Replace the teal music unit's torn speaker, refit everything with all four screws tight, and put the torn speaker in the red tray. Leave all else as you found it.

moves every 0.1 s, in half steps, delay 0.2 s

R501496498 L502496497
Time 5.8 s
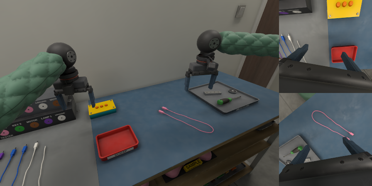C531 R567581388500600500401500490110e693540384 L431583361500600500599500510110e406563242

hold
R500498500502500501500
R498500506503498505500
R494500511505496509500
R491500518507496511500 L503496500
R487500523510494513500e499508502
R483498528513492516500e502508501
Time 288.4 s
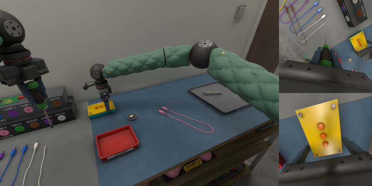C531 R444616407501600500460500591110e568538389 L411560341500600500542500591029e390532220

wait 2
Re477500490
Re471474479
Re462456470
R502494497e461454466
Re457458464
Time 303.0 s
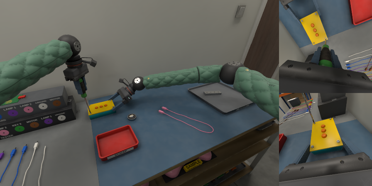C531 R450616410419547464460500592100e617567404 L425580389500600500490500400029e401545266

L505496491500386500500e505494507
L506496492500390500500e505498509
L507496495500390500500e507496511
L508496496500390500500e508494512
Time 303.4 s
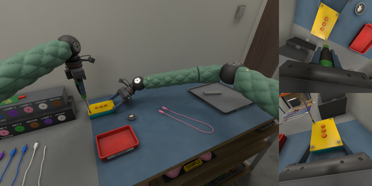C531 R450616410419547464460500592100e617567404 L425580388500600500566500425029e401542264

L510496497500388500500e508494512
L510494497500388500500e509494515
L508498499500392500500e509496515
L507496501500390500500
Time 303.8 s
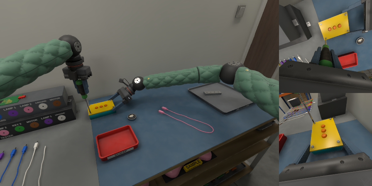C531 R450616410419547465460500592100e617567404 L427580387500600500600500495029e401539264

L508496503500386500500e512494517
L508496503500384500500e513488516
L506496505502384501500e513488518
L503496505500382500500e513492518
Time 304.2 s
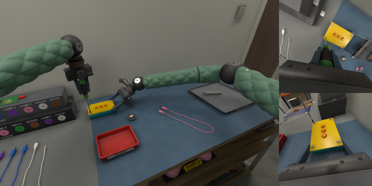C531 R450616410419547465460500592100e617567404 L428580388500600499573500568029e402536264

L502496507500382500500
L501500506500384500500e513492518
L501506506502382501500
L499506502502434501500
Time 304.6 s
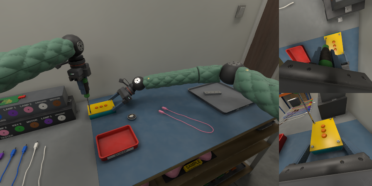C531 R450616410419547465460500592100e617567404 L428580389500600499499501600029e404533265

L502504497500520500500
L503500492500588500500e497526513
L503500490500614500500e497526510
L500500490500618497500e495528509
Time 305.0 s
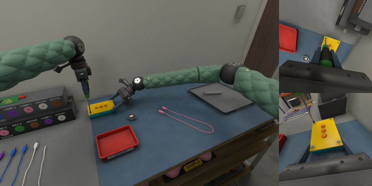C531 R450616410419547465460500592100e617567404 L428581390500600500458500591029e405531265

L497500490498616499500e497530513
L499500492498614499500e497530513
L496500492500614500500
L495500493500616500500e499530514
